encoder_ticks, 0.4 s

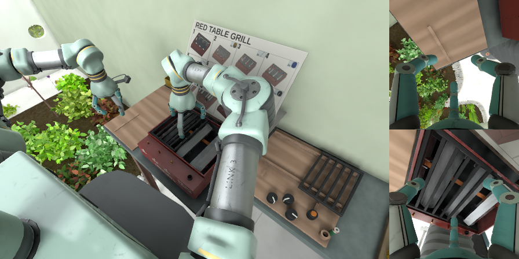R joints 99 -9 -104 67 -105 95 -37, 504 130 128, 0 0 -100, -14 -99 0, 121, tips 0 -69 147, 59 34 147, -59 34 147. L joints 118 72 -121 111 -115 99 -90, 411 420 140, 0 0 -100, -11 -99 0, 74, tips 0 45 147, 39 -22 146, -39 -23 146. Torso joints 397. Base. Camera 117 -200 676, 51 39 -77, 54 -84 -7
3171,1944,867,2808,857,3129,1628,121,0,-69,147,59,34,147,-59,34,147,3389,2871,666,3315,744,3178,1022,74,0,45,147,39,-22,146,-39,-23,146,397,0,0,2048

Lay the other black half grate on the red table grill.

3200,2129,860,3021,845,3108,1672,122,0,-69,147,60,34,146,-59,35,147,3389,2870,666,3315,744,3178,1022,74,0,45,147,40,-22,147,-38,-22,146,397,0,0,2048
